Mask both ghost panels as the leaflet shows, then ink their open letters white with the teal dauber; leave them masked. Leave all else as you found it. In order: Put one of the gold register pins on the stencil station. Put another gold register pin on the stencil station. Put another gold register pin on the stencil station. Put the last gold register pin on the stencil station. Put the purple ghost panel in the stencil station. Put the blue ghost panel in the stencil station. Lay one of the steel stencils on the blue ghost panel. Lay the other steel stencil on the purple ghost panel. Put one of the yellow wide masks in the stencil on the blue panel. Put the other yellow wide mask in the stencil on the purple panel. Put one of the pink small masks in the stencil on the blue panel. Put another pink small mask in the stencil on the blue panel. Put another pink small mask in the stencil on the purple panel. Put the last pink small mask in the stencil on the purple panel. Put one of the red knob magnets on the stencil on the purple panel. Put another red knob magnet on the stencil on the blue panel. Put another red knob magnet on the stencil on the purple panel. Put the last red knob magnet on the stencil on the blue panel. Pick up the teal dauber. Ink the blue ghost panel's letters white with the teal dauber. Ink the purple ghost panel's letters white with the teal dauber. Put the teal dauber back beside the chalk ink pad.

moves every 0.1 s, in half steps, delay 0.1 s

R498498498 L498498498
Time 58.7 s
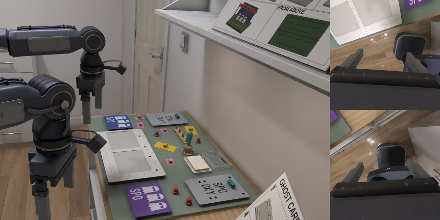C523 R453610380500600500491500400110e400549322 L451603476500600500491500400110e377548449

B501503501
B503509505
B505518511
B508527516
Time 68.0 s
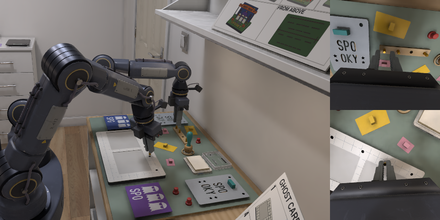C523 R496644498517597519574500433007e446552429 L522645561500600500531500405024e444586553

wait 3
L496496500
R500500500
hold
hold
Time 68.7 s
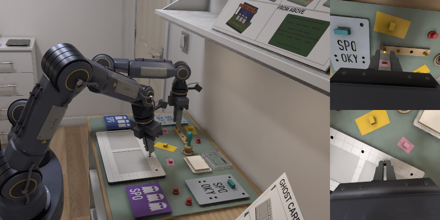C523 R496644498517597519574500433007e446552429 L522645561500600500531500405024e444586553

R498498500
L496500500
R498502500 L496506500
R498506500 L498512500500502500500
R498508500 L498514500
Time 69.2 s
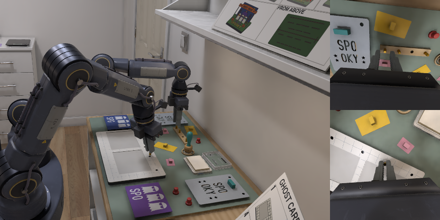C523 R496644498517597519574500433007e446553429 L522646562500600500531500405024e443586554

R498508500 L498512500
R498508500 L498508500
R498508500 L498506498
R500510500 L498504498
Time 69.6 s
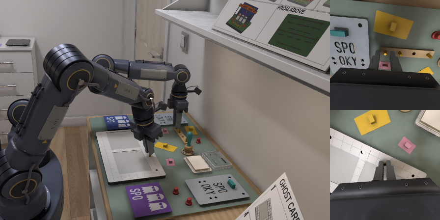C523 R496646498517597519574500433007e447553430 L522649562500600500530500405024e444587554

R500508500 L498502500
R498506500
hold
hold
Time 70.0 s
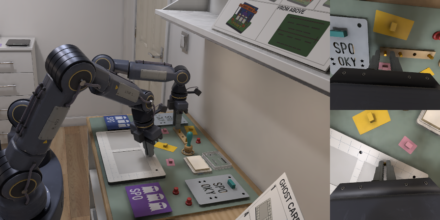C523 R496648498517597519574500433007e447553430 L522650562500600500530500405024e444587554

R498500500500500500517 L498498498500500500482
hold
hold
hold
hold
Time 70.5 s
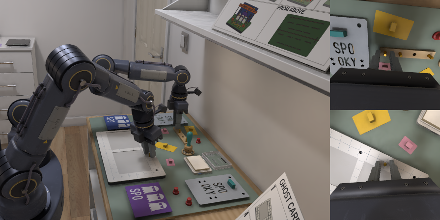C523 R496648498517597519574500433024e447553430 L522650562500600500530500405017e444587554

hold
hold
hold
R500474500500498500500 L498482500
R504450506500496500500 L492466500
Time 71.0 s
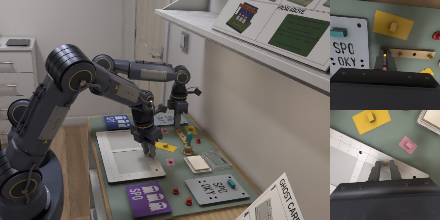C523 R496648498517597519574500433024e447553430 L522649562500600500530500405007e444587554

R522444532500486500500 L466460498
R543452566500474500500 L436466497
R561472587500468500500e568546559 L412478499
R571490593500468500500e577560573 L400492493
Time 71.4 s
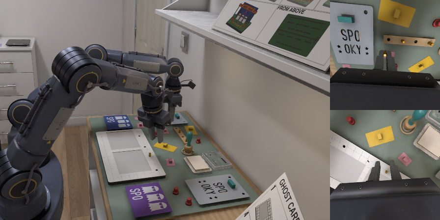C523 R503637508514597521583500444024e450555433 L513642561500600500530500405007e436578556

R583500589500470500500e577574581 L402496475
R587502577500470498500 L414498457
R585512563502472498500 L431498435e450466496
R576524551502474498500 L447496420
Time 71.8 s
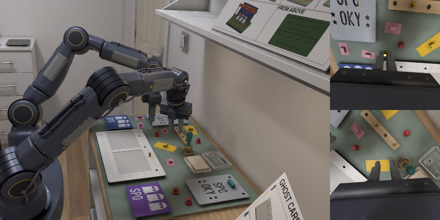C523 R522637527508597524594501465024e466570450 L493641555500600500530500405007e418563559

R554534534500478498500 L457500418
R524536516500486498500 L467502426
R508524504502494498500 L474510446
R502508498502498498500 L486516470
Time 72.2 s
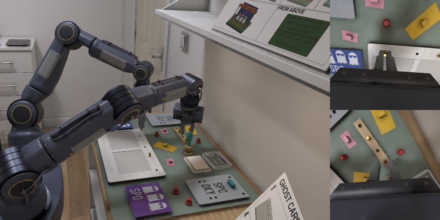C523 R531644533505597525598501479024e474587462 L484642537500600500530500405007e412557555

L494514488
hold
hold
hold
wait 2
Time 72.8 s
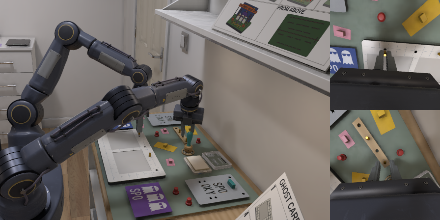C523 R532645533505597525598500479024e474587462 L483644536500600500530500405007e412557555

L500498498
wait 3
R496506498 L498504498
R496514498 L498508500
R498514498 L500508500
R498512498 L500508500
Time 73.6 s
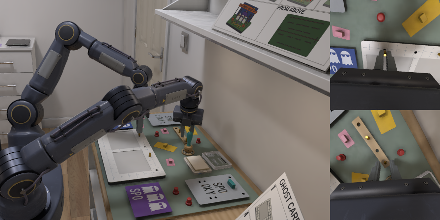C523 R531646533505597525598500479024e474587461 L483645536500600500530500405007e413558555

R498510498 L498508500
R498508498 L498510498
L498510498
R498502498 L498508498
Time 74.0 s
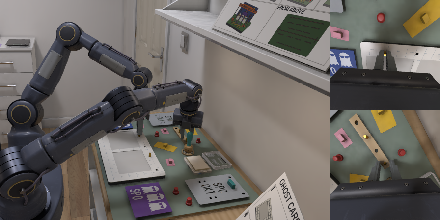C523 R531649533505597525598500479024e475587461 L484648536500600500530500405007e414558555

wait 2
R498498500
hold
R498498500500500500483 L498500498500500500517
R498498498
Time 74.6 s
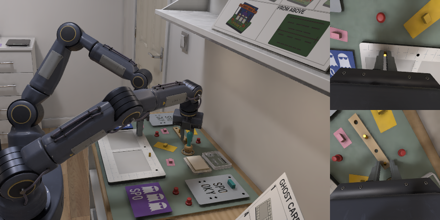C523 R531649533505597525598500479024e475587461 L484649536500600500530500405007e414558555

hold
hold
hold
hold
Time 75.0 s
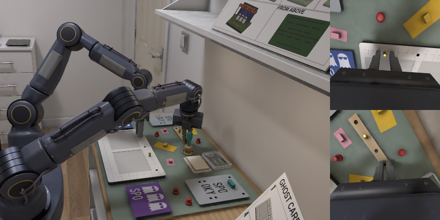C523 R531649533505597525598500479007e475587461 L483649536500600500530500405024e414558555

R498498498500500500497
hold
hold
L498478500
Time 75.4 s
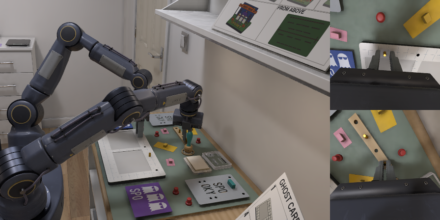C523 R531649533505597525598500479007e475587461 L483649536500600500530500405024e414558555

R498496500 L502460504500506500500
R496476498 L516464522500530500500
R490456494 L532476546500550500500
R462458476 L536488554500556500500
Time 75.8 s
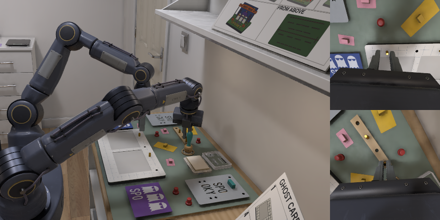C523 R531645533505597525598500479007e474586461 L487642541500600500510500401024e414559557

R432470453 L538496556500558500500
R415484437 L542498550500560500500
R405492429 L552500548500564500500
R409498413 L566500539500568498500
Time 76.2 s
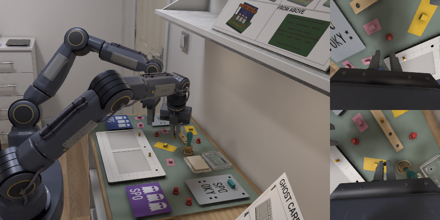C523 R514641521506597525598500479007e465568443 L497642553499600499464499407024e421566562

R425500397 L574500521500566498500
R451498388 L576500503502566498500
R477498380 L576500487502566498500
R493500380 L572502483502562498500
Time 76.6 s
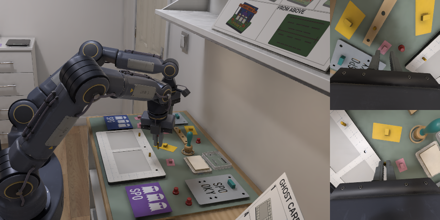C523 R502641496506597526598500479007e453557423 L514642555499600500423499436024e436579559

R501502386 L564506483500558498500
R503508412 L546512488500546500500
R500518446 L524516494500530500500
R498518474 L510514498500518498500
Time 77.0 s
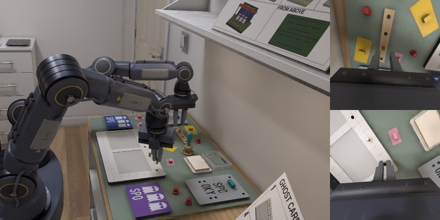C523 R503642478505596526598500479007e447555414 L524644552499600499407499464024e446589553

hold
hold
L498498500
hold
hold
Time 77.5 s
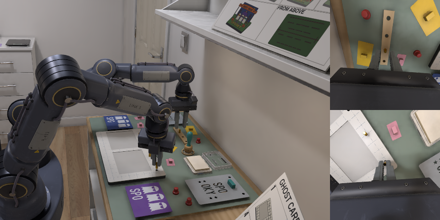C523 R503644476505597525598500479007e447555413 L525645552500600499405500469024e447591552

R498500502
hold
hold
hold
R500502500 L496506500
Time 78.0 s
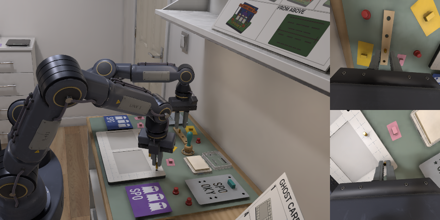C523 R503644477505597525598500479007e447555413 L525645552500600500405500469024e447591552

R500504502 L496512500502502500500
R498506502 L496514500
R498508500 L498512498
R498508498 L498508500
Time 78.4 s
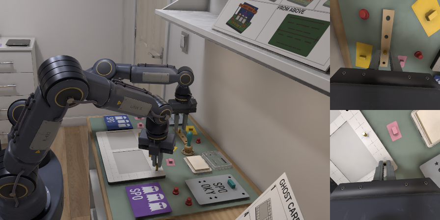C523 R503646477505597525598500479007e448556413 L525648552500600500405500470024e447591553

R498508500 L498506500
R500510500 L498504500
R498508500 L498502500
R498504500
